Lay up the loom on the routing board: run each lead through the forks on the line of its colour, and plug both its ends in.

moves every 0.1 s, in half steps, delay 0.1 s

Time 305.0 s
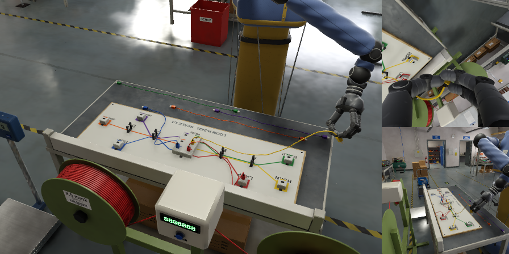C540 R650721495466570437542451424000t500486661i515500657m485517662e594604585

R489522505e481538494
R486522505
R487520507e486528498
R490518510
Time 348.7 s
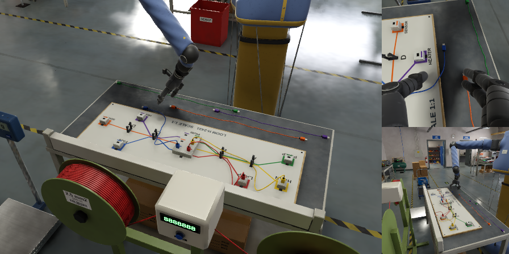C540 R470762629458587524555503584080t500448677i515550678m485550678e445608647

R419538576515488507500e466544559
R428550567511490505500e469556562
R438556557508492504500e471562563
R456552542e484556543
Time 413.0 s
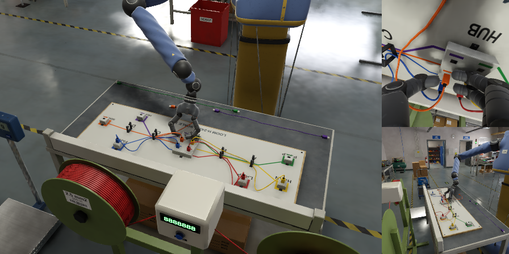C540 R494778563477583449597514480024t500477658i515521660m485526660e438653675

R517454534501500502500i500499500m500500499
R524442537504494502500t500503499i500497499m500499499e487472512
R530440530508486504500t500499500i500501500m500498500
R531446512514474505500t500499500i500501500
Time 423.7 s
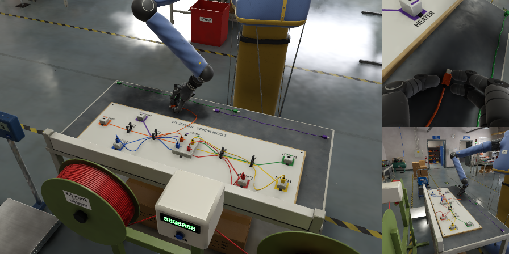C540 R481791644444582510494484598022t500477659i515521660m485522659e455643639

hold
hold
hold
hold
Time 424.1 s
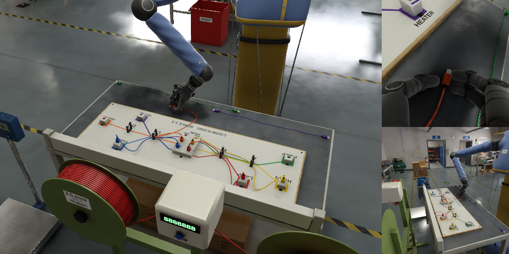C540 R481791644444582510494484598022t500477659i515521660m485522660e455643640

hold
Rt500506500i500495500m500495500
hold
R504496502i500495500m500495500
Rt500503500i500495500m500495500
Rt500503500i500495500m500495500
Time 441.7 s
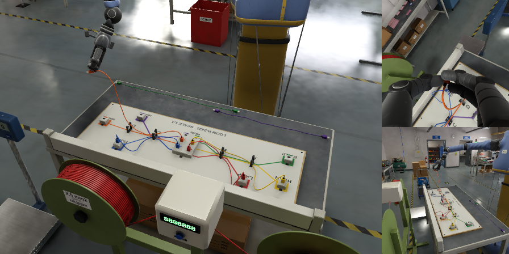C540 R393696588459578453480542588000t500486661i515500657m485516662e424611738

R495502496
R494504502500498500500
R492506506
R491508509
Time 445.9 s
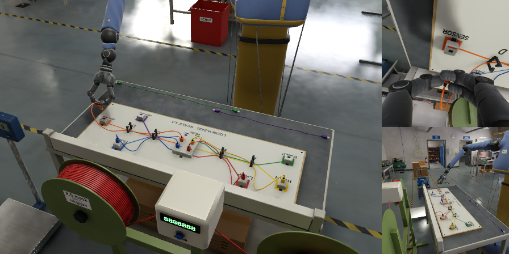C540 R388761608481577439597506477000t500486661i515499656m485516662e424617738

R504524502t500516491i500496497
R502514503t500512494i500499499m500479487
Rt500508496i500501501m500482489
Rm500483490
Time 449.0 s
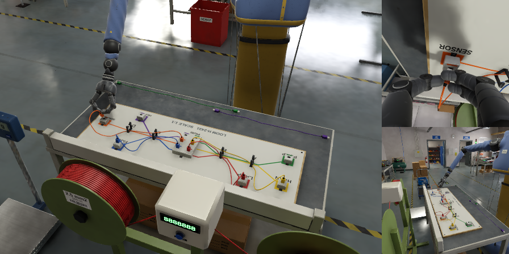C540 R386775610479576439596505473000t500486661i515500657m485516662e424623731

R504500502
R502500503
R501500502
R501496502
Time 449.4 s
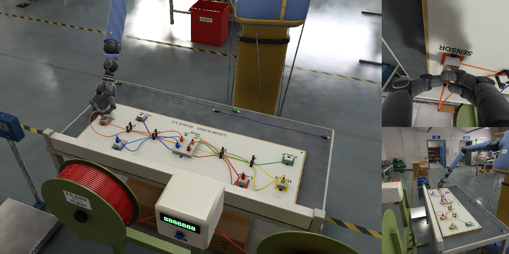C540 R386775610479576439596505473000t500486661i515500657m485516662e424624731

Rt500509495i500499500m500482489
hold
hold
R504496502
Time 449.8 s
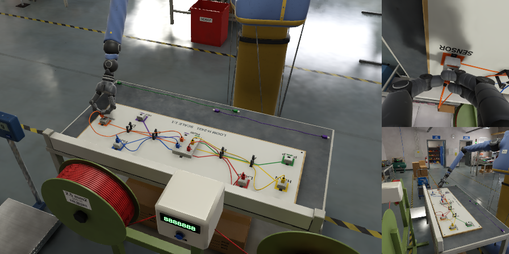C540 R386775610479576439596505473000t500486661i515500657m485516662e424624731

hold
Rt500508496i500501500m500483490
R509496499497500502500
R514496495494500502500
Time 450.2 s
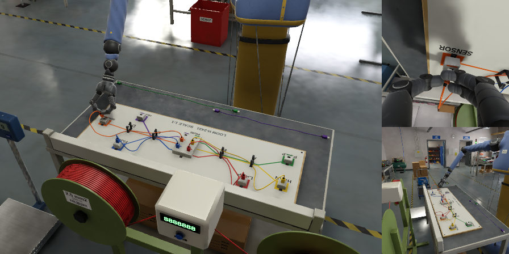C540 R387775610479576439596505473000t500486661i515500657m485516662e424624731

R510498497
R504498499
R499498498
R496498498
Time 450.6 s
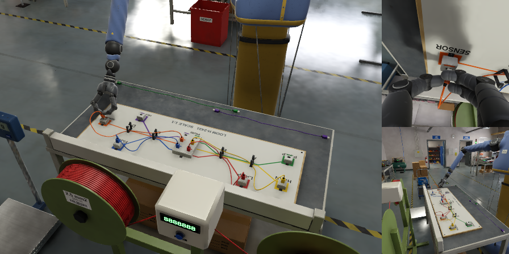C540 R388776609478574437596505473000t500486661i515501657m485516662e424624730

R494496499
R496498501498502504500
R501498502495506514500
R507498503492506520500t500509495i500499499
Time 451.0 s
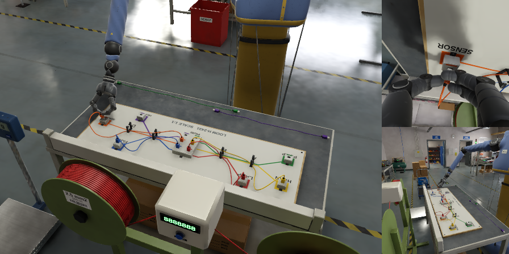C540 R387776608478574436596506473000t500486661i515501657m485516662e424625730

R510500503493498517500t500511494i500498499m500481488
R508500504493488515500t500512493i500497498m500480487
R505500504495484514500t500513492i500496498m500479487
R505500504494488512500t500512493i500497499m500480488
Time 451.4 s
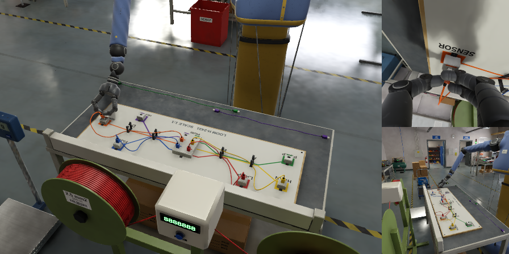C540 R388776608470568433595516474000t500486661i515500657m485516662e424626730

R508502504491504511500t500514492i500497498m500479487
R509502506490512510500t500516491i500496497m500478486
R508502504492504506500t500517489i500494496m500477485
R505502504495494504500
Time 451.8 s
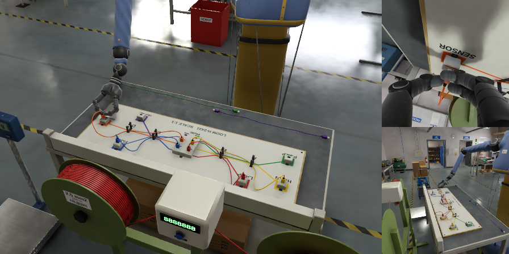C540 R388776609465561429594522473000t500486661i515499657m485516662e425628729

R502502503497494502500m500476484
hold
hold
hold
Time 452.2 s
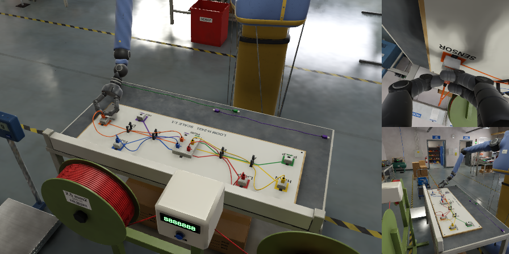C540 R389777609466559427594523475000t500486661i515498656m485516662e425630729

R505498506506502498500
R507496510509504496500
R505498511502500496500
R504498512493496497500t500516490i500496497m500477485
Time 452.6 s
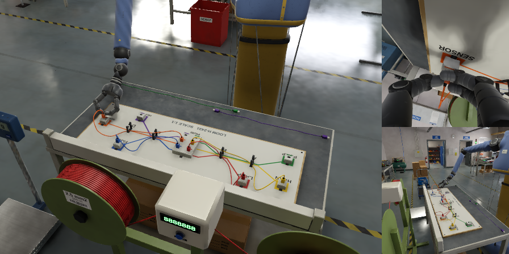C540 R389777610466562429594523475000t500486661i515498656m485516662e425628729

R506500508496502505500t500517489i500495496m500476484
R508500504503510510500
R504500499507506503500
R498498497506498495500
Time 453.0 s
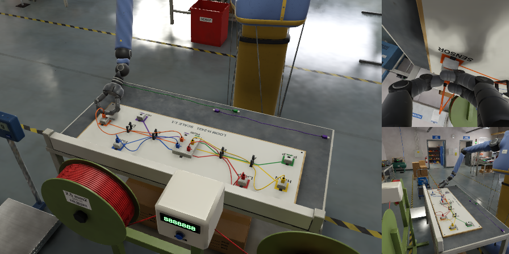C540 R390777611465560428594523474000t500486661i515498656m485516662e425629729

R496496498504496495500
hold
hold
hold
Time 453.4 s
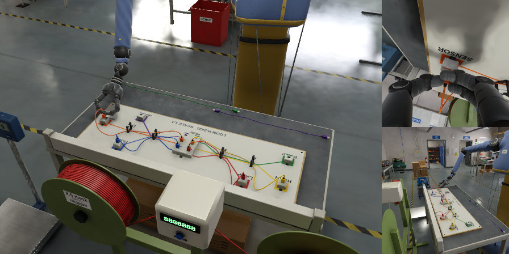C540 R390777611466563430594522475000t500486661i515498656m485516662e425628730

R499498498508500497500
R499496498515500494500
R501496502520500493500
R501496504521500492500
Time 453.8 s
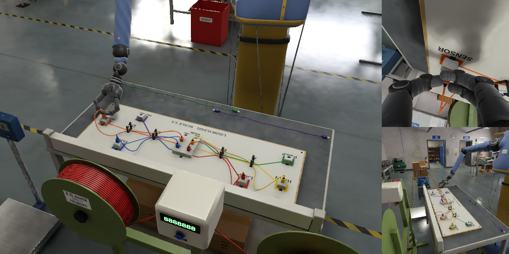C540 R389777610468567433595521476000t500486661i515498656m485516662e424627730

R500496503523500491500t500516490i500496497m500477486
R500498500525500490500t500513493i500499499m500480488
R500500500521498492500t500512493
R500502500515498494500t500513492i500498498m500479487
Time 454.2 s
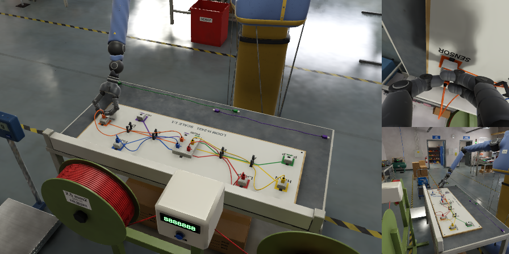C540 R389777610473579445596519479000t500486661i515499656m485516662e424624730

R500506503504502495500t500515490i500496497m500478486
R501508502498506497500t500517489i500495496m500477485
R501510502502500503500t500518489
R502512499507494507500
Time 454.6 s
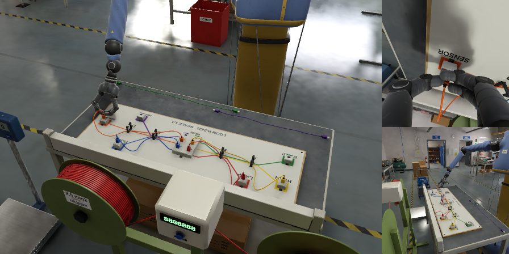C540 R389777610475582449596516479000t500486661i515499656m485516661e424624729

R502514499505496504500
R500516500499502498500t500519486m500480491
hold
hold
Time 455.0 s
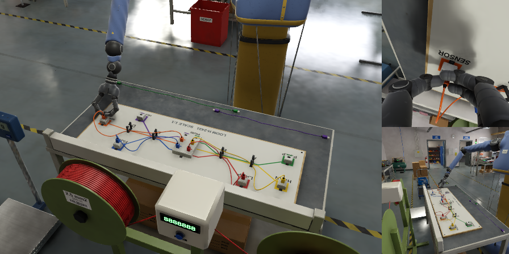C540 R389779610475583450596518481000t500486661i515498656m485516661e424625727

hold
R503500500
R504494502t500515491i500496498m500483493
Rt500505497i500499499m500494498
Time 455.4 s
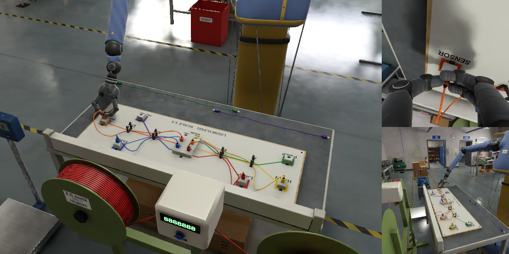C540 R389779610475583450597517480000t500487661i515499656m485517662e424625728

Rt500499500i500501500m500500499
Rt500497500i500502500m500502500
Rt500496500i500503500m500504500
Rt500495500i500505500m500505500
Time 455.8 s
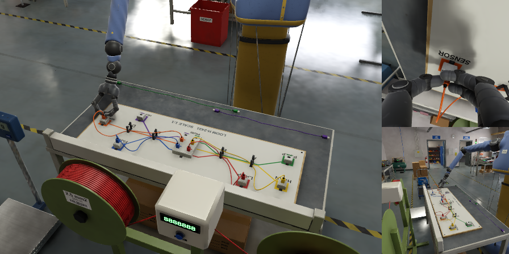C540 R389779611475583450596517480000t500485661i515499656m485517662e424625728

Rt500491498i500518502m500510498
Rt500494498i500518503m500505498
Ri500515503m500500499
Rt500500499i500508502
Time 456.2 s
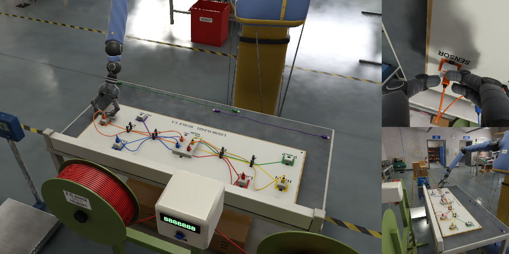C540 R389779611475583450596518480019t500477659i515513658m485525661e424625728

Rm500496500
Ri500502501
hold
hold
hold
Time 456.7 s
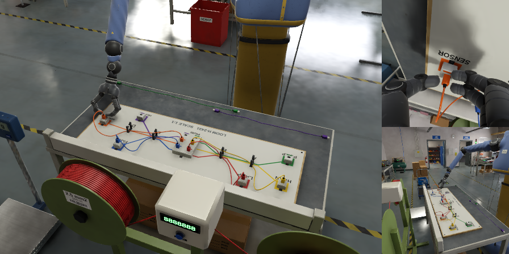C540 R389779610475583450596518480021t500477658i515521660m485521660e424625728

hold
R500496500
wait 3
R505490506t500497500i500503500m500503500
R508482511
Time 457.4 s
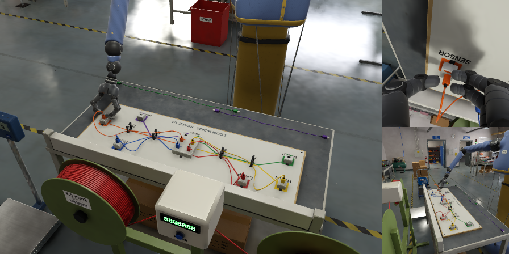C540 R389779610475583450596518480021t500477658i515521660m485521660e424625728

R512468523i500503500
R517454537
R519444553503496500500
R520442565507490503500
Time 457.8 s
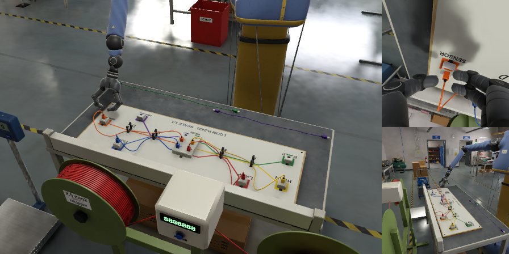C540 R391771616474583450596518481027t500475658i515524660m485524660e424620734

R517450574516482505500
R512460578523474508500
R506472580530466510500
R500484579535462511500e503486525
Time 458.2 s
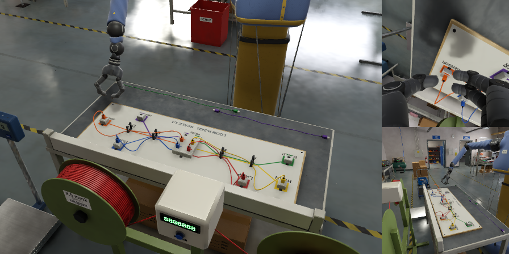C540 R394762633477588457597525498027t500475658i515524660m485524660e425609747

R502492575537462510500e503494515
R500494572537462510500e501498504
R502500570538462512500
R503504565537462513500
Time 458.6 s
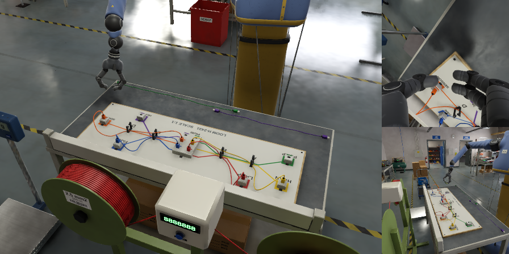C540 R394761649479594475590529533027t500474658i515524660m485524660e426606752

R503504565537460513500
R504504566539460513500
R503506565539462513500
R503506565537462513500
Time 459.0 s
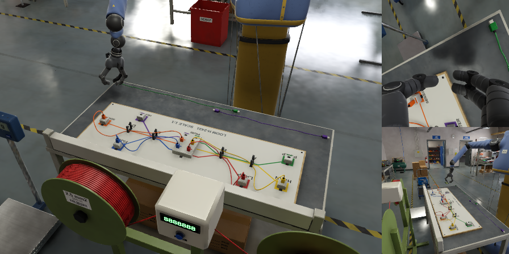C540 R394762664473596494572524565027t500474658i515524660m485524660e426605751

R503506565537462513500
R504506566538462515500
R505512568537464513500
R504518574535464511500
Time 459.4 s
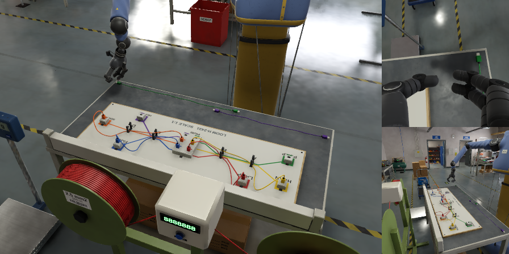C540 R394764678463593510548510587027t500474658i515524660m485524660e426606749

R502530585533468511500
R503542589528472512500
R503552586523476511500
R503556579519480509500
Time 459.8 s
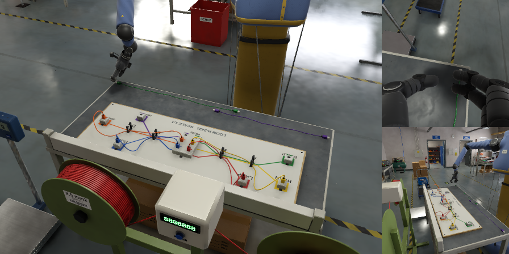C540 R394772697453586520527492596027t500474658i515524660m485524660e425609747

R503550562514486505500
R505542541510490503500
R504528519
R503518508
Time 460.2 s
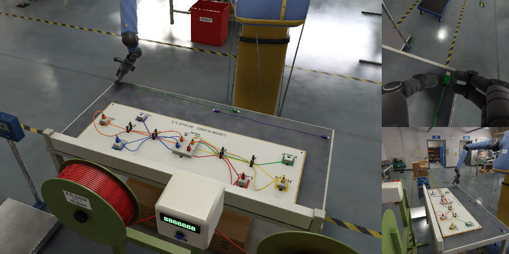C540 R394784708448582523517484597027t500474658i515524660m485524660e425614743

hold
hold
R503496500
hold
hold
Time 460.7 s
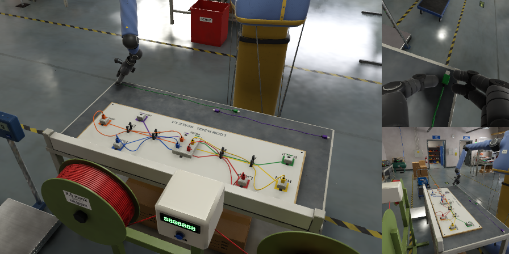C540 R394785708448582523517484597027t500474658i515524660m485524660e425615742

Rt500502500
R501500504t500504499i500498499m500497499
R499504506t500502500i500498500m500498500
R501508504t500503499i500497499m500497499
R502508503t500506497i500495498m500495498
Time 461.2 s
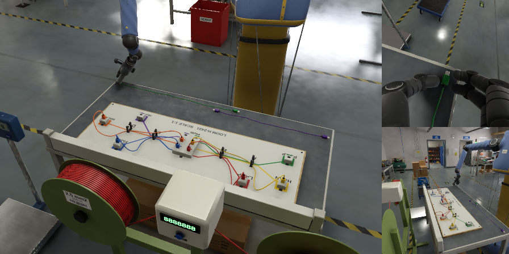C540 R394786709448582523518484597023t500477658i515523660m485522660e425616742

R504508502t500509496i500493497m500493497
R503506500t500498502i500500501m500501501
R503506500t500495503
R501506502
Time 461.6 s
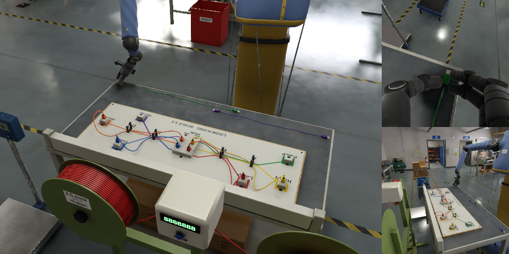C540 R394789709448582523517484597014t500482657i515518659m485518659e425617740

R501508502i500502501
R503508500
R503508500
R503508500
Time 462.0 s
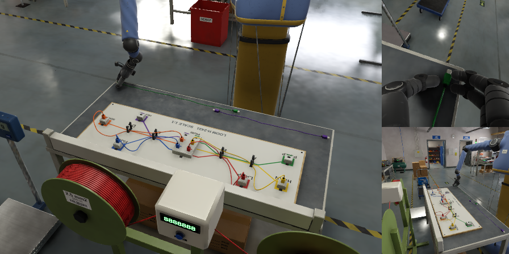C540 R394791709448582523517484597022t500477659i515521660m485522660e425619739

R503496500
hold
hold
hold
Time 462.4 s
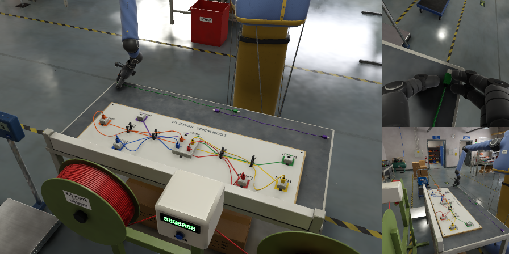C540 R394792709448582523517484597022t500477659i515521660m485522660e425620739

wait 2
Rt500502500i500499500m500499500
R502496503t500506500i500495500m500495500
hold
Ri500495500m500495500
Rt500503500i500495500m500495500
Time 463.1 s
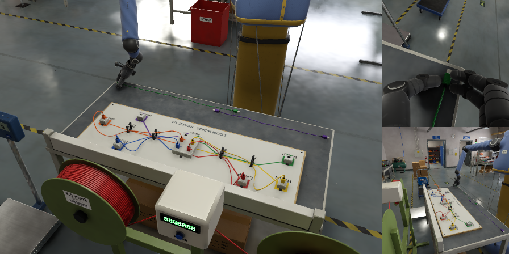C540 R394791709448582523517484597014t500482659i515518660m485519660e425619739

Rt500503500i500495500m500495500
Ri500495500m500495500
Rt500498500i500495500m500500499
Ri500495500m500500499
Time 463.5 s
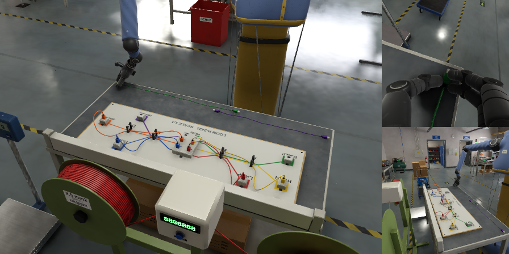C540 R394791709448582523517484597008t500484659i515512660m485516661e425619739

Rt500501499i500500499m500498499
Rt500505498i500499499m500496499
Rt500508497i500498498m500493498
Rt500506497
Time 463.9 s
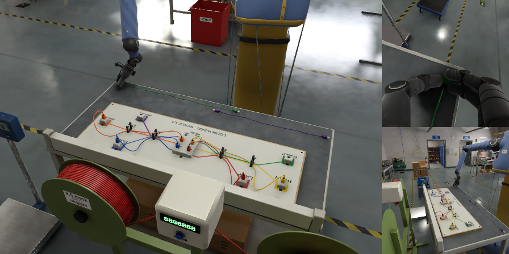C540 R394791709448582523517484597007t500484659i515510659m485516660e425619739

Rt500506497i500497498m500493497
hold
Rm500492496
Rt500506496
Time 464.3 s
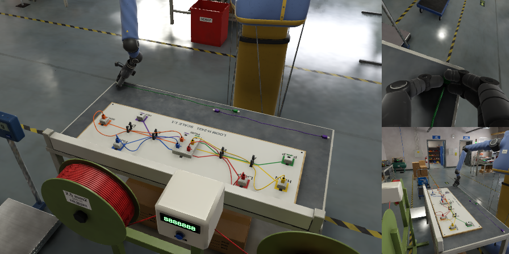C540 R394791709448582523517484597004t500485659i515507658m485516661e425619739

Rt500507496i500499500m500491496
R501494502t500511493i500495498m500487494
R503486500t500515491i500493496m500485492
R506468498497502502500t500513492i500495497
R513446491492504503500t500511494i500498500m500486493
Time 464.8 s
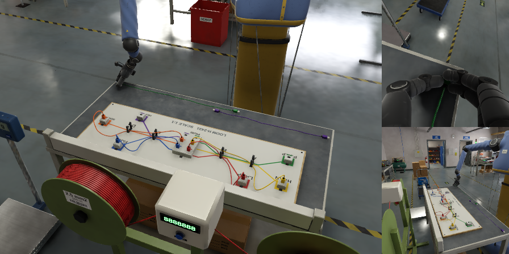C540 R394790709448582523517484597002t500486659i515503656m485517661e425619740

R522420479484508502500t500506496i500503502m500488494
R533396467477512502500
R543376454467516502500t500508495i500501501m500486494
R553366444460520502500t500510494i500498500m500485493e524410577
